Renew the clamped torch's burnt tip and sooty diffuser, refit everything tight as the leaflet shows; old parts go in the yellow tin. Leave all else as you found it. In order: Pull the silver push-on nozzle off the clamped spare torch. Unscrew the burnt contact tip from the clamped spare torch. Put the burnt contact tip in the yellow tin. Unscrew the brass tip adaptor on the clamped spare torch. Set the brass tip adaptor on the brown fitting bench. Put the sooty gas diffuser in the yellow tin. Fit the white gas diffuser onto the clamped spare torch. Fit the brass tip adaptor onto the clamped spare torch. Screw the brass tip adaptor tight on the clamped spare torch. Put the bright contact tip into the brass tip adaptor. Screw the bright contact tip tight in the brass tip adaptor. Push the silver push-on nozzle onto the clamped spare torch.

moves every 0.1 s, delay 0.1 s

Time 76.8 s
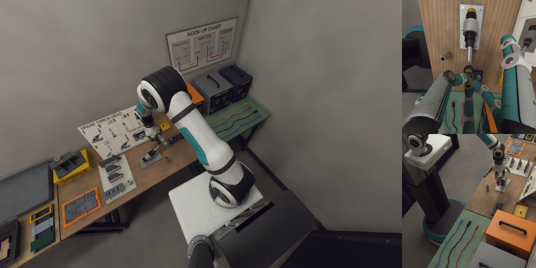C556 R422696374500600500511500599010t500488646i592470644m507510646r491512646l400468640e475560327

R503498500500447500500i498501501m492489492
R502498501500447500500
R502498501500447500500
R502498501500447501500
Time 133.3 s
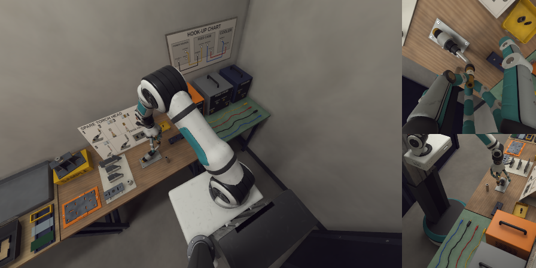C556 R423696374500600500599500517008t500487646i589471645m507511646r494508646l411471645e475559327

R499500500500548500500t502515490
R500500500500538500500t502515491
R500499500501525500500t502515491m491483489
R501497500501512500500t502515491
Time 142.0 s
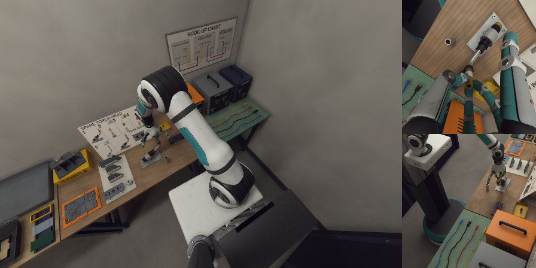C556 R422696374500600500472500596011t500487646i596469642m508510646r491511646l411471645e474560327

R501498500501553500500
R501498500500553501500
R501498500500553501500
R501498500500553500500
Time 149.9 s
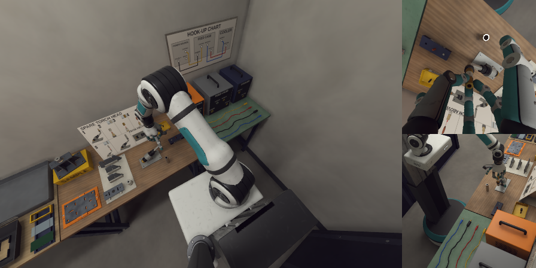C556 R422696374500600500401500489011t500488646i590470645m509512646r492510646l400467640e474560327

R500498500500553501500
R500498500500553500500
R500498500500553500500i499501500m490490492r509492493
R500498500500553500500
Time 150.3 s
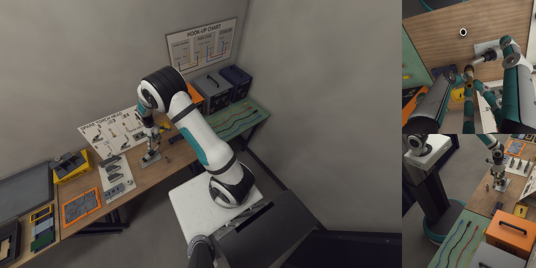C556 R422696374500600500422500563011t500488646i590470645m509511646r492510646l400467640e474560327

R500498500500553501500
R500498500501553501500
R501498501501553500500
R500498501500553500500
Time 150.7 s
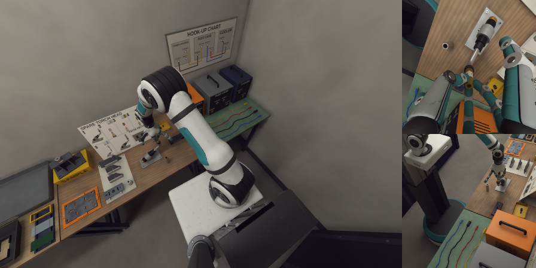C556 R422696374500600500500500600011t500488646i589471645m509511646r491510646l400467640e474560327

R500499501500553501500
R501498501500553501500
R501498501500553500500
R501499501500553500500
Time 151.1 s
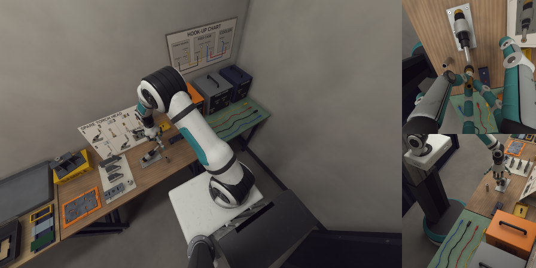C556 R422696374500600500571500570011t500488646i589471645m509512646r491510646l400467640e474560327

R501498501501553500500
R501498500501553500500t500515491r511491493
R501499500500553501500
R501498501500548501500
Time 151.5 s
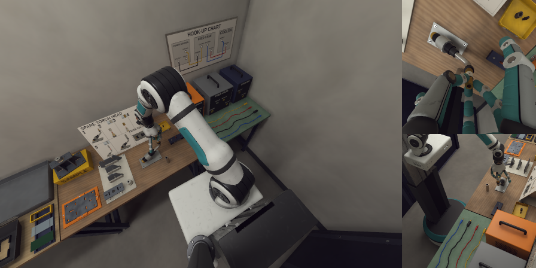C556 R422696374500600500600500499011t500488646i589471645m509512646r492511646l400467640e474560327

R502498501500539500500
R502499500500526500500
R502499500500512500500
Rt500512493m491490493r510492493l501501500
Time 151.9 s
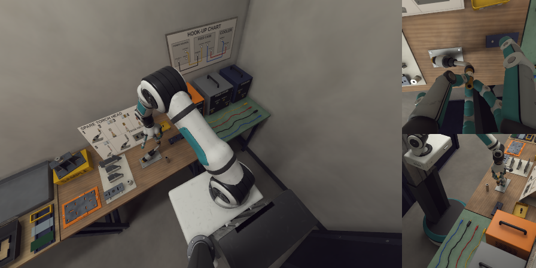C556 R422696374500600500588500452011t500489646i589471645m509512646r492511647l400467640e475560327

Rt500510494m492491494r509493494
Rt500512493m491490493r509492493l501500501
Rt500507496m495494496r505496496
Rt500501500m499499500r501500500l500499500
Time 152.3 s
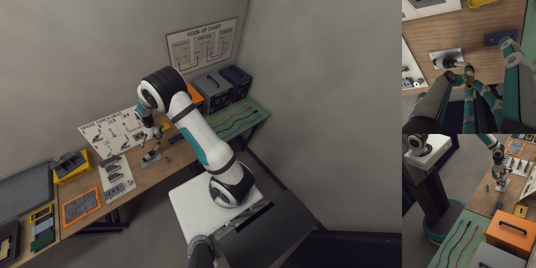C556 R422696374500600500586500450011t500488646i589471645m509512647r492511646l401468640e475560327

Rt500499500m500501500r500501500
R502499500500499500500m500501500
R502499500500493500500t500499499m500501499r500501499l499500500
R501499500500483500500m501501499
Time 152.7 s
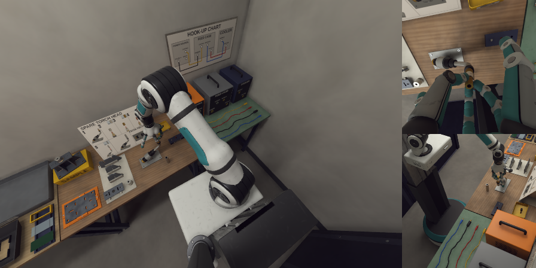C556 R422696375500600500587500450015t500486646i589471645m510513647r490513647l401467640e474560327

R501499499501471500500t500496500m503503500r498503500
R502499499501458500500t500497500m502502500
R502499499500450500500
R501499500499447500500t500498500i510497495l493498495
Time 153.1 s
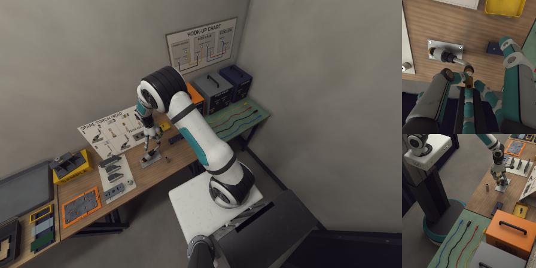C556 R422696374500600501600500500021t500483646i589471645m512516646r488515647l402468641e474560327

R501499500500447500500i513495492
R502499500500448501500i513495492l488497491
R502498499500448500500t500499501i512496491
R502499499500447500500i509497493l493498494
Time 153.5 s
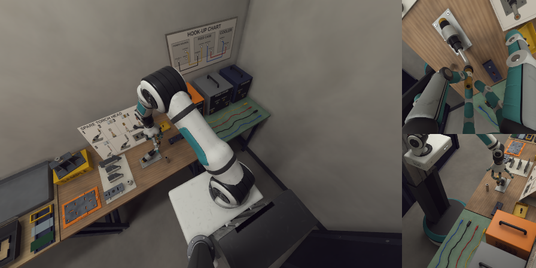C556 R422696375500600500571500570022t500482646i602467638m512516646r488516647l394466635e475560327

R501499499500447500500i507498494l496498497
R501499500500447500500l496498496
R501499500500447500500i503499498
R502499500500448500500
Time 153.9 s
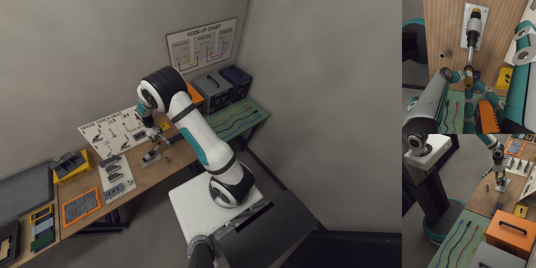C556 R422696374500600501509499600023t500481647i610464631m512516646r488516647l389464631e474560327

R502499499500448500500i502499499
R501499499500447500500
R501499500500447500500
R501499500500447500500
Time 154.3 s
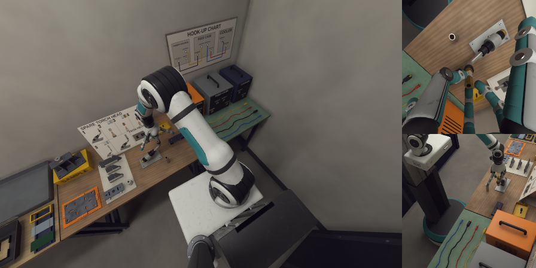C556 R422696374500600500436500577023t500481647i613463629m512516646r488516647l388463629e474560327

R502499500500447500500
R502499499500448500500
R502499499500448500500
R501499499500447500500
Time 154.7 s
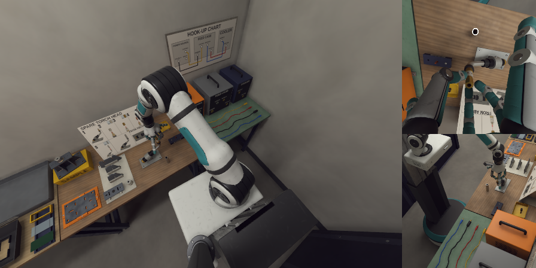C556 R422696374500600500400500499023t500481647i613463629m512516646r488516647l388463629e475560327

R501499500501453500500
R501499500501464500500
R502498499500478500500
R502498499500491500500
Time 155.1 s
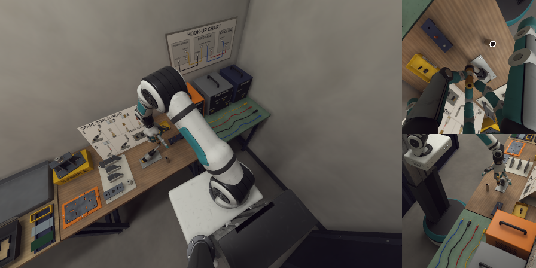C556 R422696374500600501419500441023t500481647i613463629m512516646r488516647l388463629e474560327

hold
R501499500
Rt500501500r501499500
Rt500505500m498497500r503497500
Rt500506500r504496500
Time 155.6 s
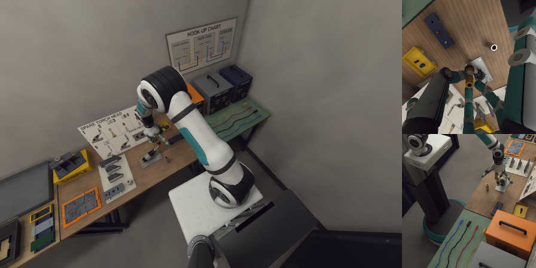C556 R422696375500600501422500438023t500481647i613463629m512516646r488516647l388463629e474560327

Rt500506499m497496500r504495499
Rt500506499m497496500r503495499
Rt500501500m499500500r503495500
Rt500508495m496495496r504494496l501501501
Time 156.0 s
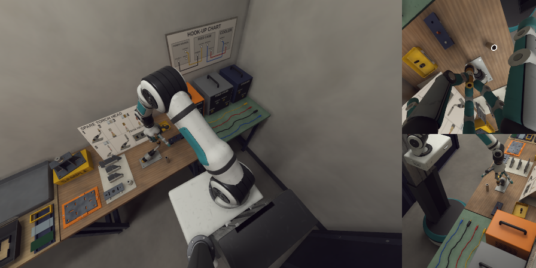C556 R422696375500600501422500438014t500486647i613463629m510513647r492512647l388463629e474560327

Rt500518488i497501503m490487490r510487490l504501503
Rt500525482i494502506m487481485r514482484l506502505
R501499499500507500500t500520486i493503506m490485489r511486488l506502505
R501498499500518500500t500519487i493502506r511487489l506502505
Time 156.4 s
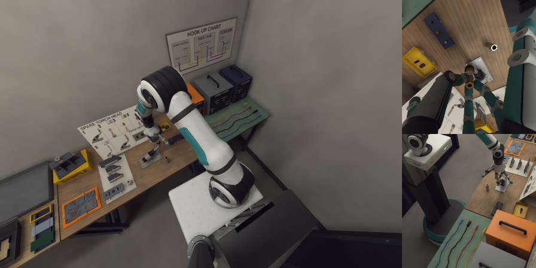C556 R422696374500600501421500439010t500488646i609464633m509512646r493510646l392465633e474560327

R502498499500532501500i494502505l506502505
R502498499500544501500t500522485i494502505m487484488r511485488l506502504
R501498499500550500500t500524482m485482485r512483485l506502504
R501498499499552500500t500527480m484480483r513481483l506502504
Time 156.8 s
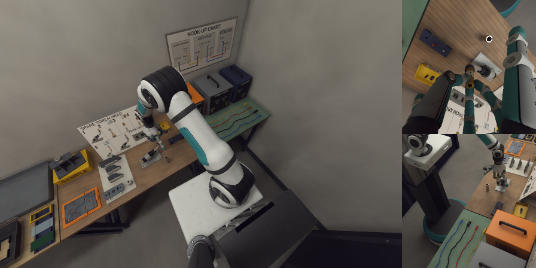C556 R422697374500600501403500477010t500488646i602467638m510512646r494510646l398467638e475560326

R501498498500552500500r513481484l507502504
R500498498500553500500l507502504
R500498498500553501500m486480483r512481484
R500498499500552501500m487480484l504502502
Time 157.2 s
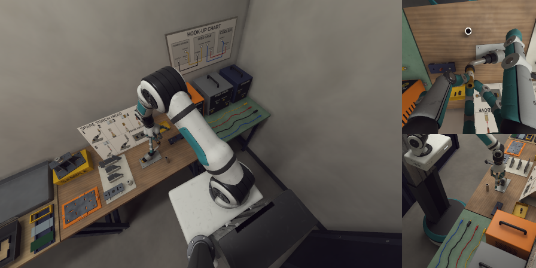C556 R422697374501600500414500551009t500488646i600468640m508512646r494510645l406469643e474560326

R499498499500552501500
R499498499500553501500
R499497500500547500500
R499497500500537500500
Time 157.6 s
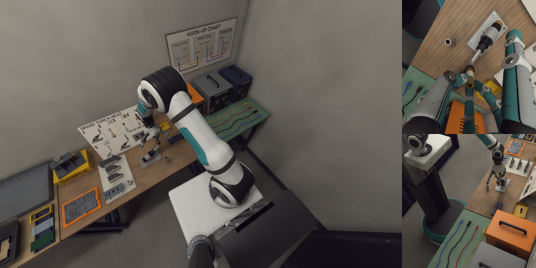C556 R422697374500600500483500599009t500488646i600468640m508512646r494510645l410471645e474560327

R498498500501530501500
R498497500501528501500
R498497501501528501500r510480485l501500500
R497498501500529501500m483481483r508479485
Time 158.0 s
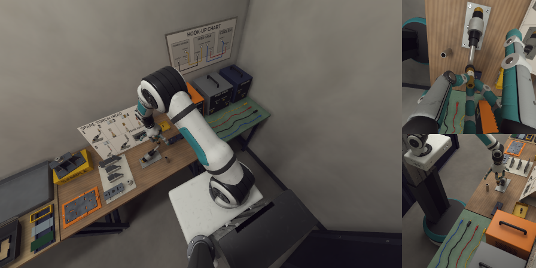C556 R423697374501600500528500596009t500489646i600468640m511510646r497511645l410471645e474560327

R497497502500528501500
R497497502501526501500
R497497503501518501500t501526480m480482482r505479486
R497497503501509501500t501526480
